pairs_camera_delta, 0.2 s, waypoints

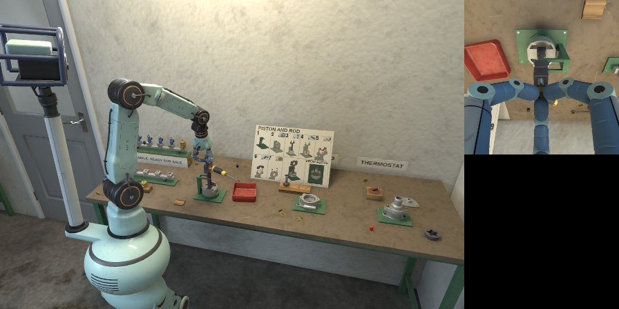R -128 31 1545, 7 80 60, -70 -38 60, 8, tips 0 -12 132, 11 5 132, -10 5 132. Base. Camera 996, -3 -87 -49

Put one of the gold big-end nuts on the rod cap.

position x=+2 y=+7 z=+3 rotation rx=+0.1 ry=+0.0 rz=-0.1 grip=-8 thumb thumb_x=+0 thumb_y=+4 thumb_z=-2 index index_x=-6 index_y=-4 index_z=-4 middle middle_x=+6 middle_y=-3 middle_z=-4 | base forward=+0 left=+0 turn_left=+0.0
